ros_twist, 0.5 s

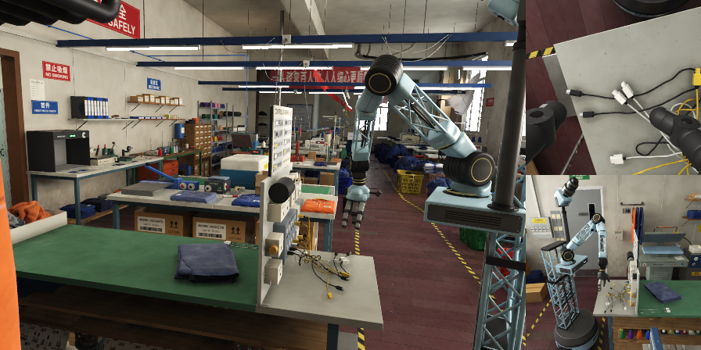R 492 -63 232, -2 -13 -99, -2 99 -13, 80, tips 0 -58 176, 30 125 157, 0 46 178, -30 124 157. Base. Camera 7 1655 702, 50 -85 -15, -86 -51 3

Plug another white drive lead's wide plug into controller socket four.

twist: {linear: {x: 0.039, y: -0.111, z: -0.132}, angular: {x: -0.18, y: -0.22, z: -0.28}}
gripper: {position: 0.043}
thumb: {thumb_x: 0.000, thumb_y: 0.028, thumb_z: 0.000}
index: {index_x: 0.000, index_y: 0.000, index_z: 0.000}
middle: {middle_x: 0.000, middle_y: -0.034, middle_z: 0.000}
ring: {ring_x: 0.000, ring_y: 0.000, ring_z: 0.000}
cmd_vel: {linear: {x: 0.000, y: 0.000}, angular: {z: 0.000}}
